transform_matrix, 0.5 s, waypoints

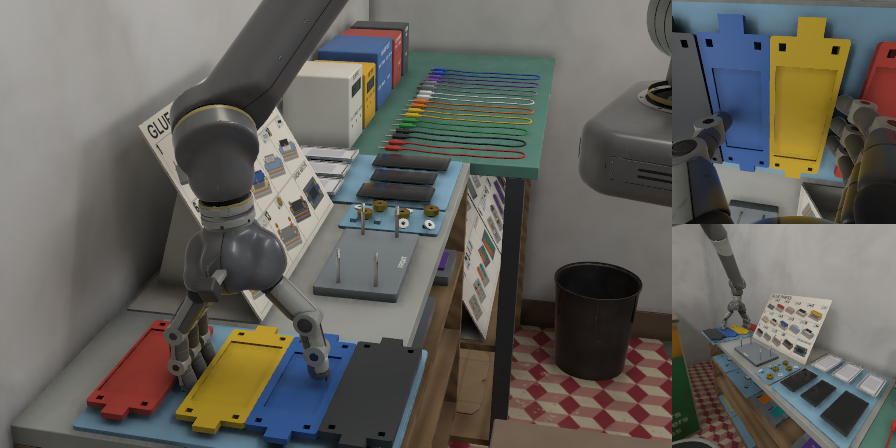R 423 470 38, -11 -3 -99, 95 30 -11, 126, tips 0 -78 176, 30 71 179, 0 71 179, -30 71 179. Base. Camera -161 1225 616, 49 -78 -39, -85 -52 -1
matrix: -0.303 0.947 -0.105 0.423 0.953 0.302 -0.034 0.470 0.000 -0.111 -0.994 0.038; gripper: 0.126; thumb: 0.000 -0.078 0.176; index: 0.030 0.071 0.179; middle: 0.000 0.071 0.179; ring: -0.030 0.071 0.179
base: 0.000 0.000 0.000

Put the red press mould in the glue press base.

matrix: -0.306 0.944 -0.124 0.421 0.952 0.304 -0.040 0.470 0.000 -0.131 -0.991 0.054; gripper: 0.127; thumb: 0.000 -0.079 0.176; middle: 0.000 0.072 0.179; ring: -0.030 0.072 0.179
